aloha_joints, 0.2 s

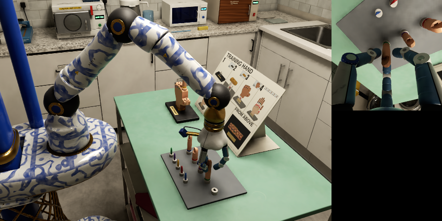R joints 20 36 -16 94 12 52 -71, 486 -259 83, 0 0 -100, 86 52 0, 25, tips 0 -21 147, 18 11 147, -18 10 146. Torso joints 540. Base. Camera 133 -892 715, 26 82 -52, 95 -30 1
[0.345, 0.624, -0.282, 1.632, 0.211, 0.916, -1.247, 0.18, 0.000, -0.021, 0.147, 0.018, 0.011, 0.147, -0.018, 0.010, 0.146, 0.540, 0.000, 0.000, 0.000]

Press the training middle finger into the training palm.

[0.345, 0.624, -0.282, 1.633, 0.211, 0.916, -1.247, 0.12, 0.000, -0.016, 0.147, 0.014, 0.009, 0.147, -0.014, 0.008, 0.146, 0.540, 0.000, 0.000, 0.000]
